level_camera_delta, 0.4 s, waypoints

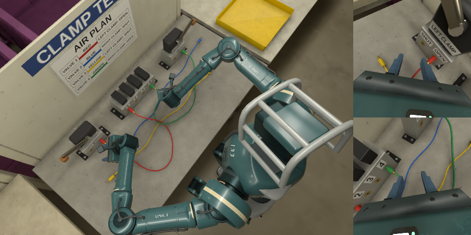R -49 1117 572, -11 78 62, 99 1 16, 46. L -329 1116 249, -65 76 -4, -6 0 100, 46. Base. Camera 1213, -1 94 35, 100 1 0

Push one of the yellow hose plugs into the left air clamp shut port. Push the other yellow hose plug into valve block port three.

R617509578501550499500 L512512447500452500500 B500500500
